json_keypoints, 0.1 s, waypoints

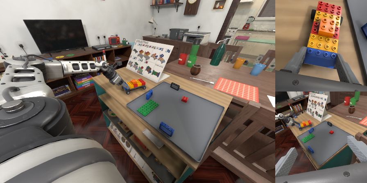R 340 -135 381, 51 77 -38, 85 -53 4, 110. L 454 548 52, 62 -18 -77, -28 -96 0, 62. Base. Head 46 36. Camera 101 63 428, 56 58 -59, 72 -70 0
{"right": {"points": [279.2, -227.5, 426.5, 284.9, -100.1, 377.9, 394.9, -169.2, 383.6]}, "left": {"points": [380.1, 569.3, 144.3, 442.8, 508.5, 52.2, 465.8, 587.7, 52.5]}, "base": [0.0, 0.0, 0.000], "head": [0.802, 0.629]}

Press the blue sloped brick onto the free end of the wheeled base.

{"right": {"points": [279.5, -226.5, 426.2, 285.2, -99.1, 377.6, 395.2, -168.1, 383.3]}, "left": {"points": [380.4, 568.0, 143.9, 440.8, 501.0, 51.0, 467.4, 594.7, 51.7]}, "head": [0.797, 0.621]}
